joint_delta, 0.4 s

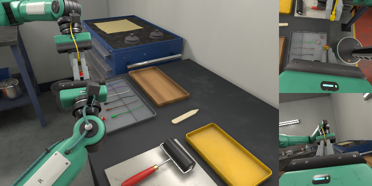R joints 47 -9 -55 73 -36 51 -86, 489 308 249, -35 83 43, 91 41 -5, 9. L joints -31 84 38 123 109 -69 143, 454 381 183, 26 -50 -82, -90 -43 -2, 18. Torso joints 635. Camera 695 -151 483, -6 82 -57, 100 9 2

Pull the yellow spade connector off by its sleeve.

R480490519488515521473491 L431474489499377473483482
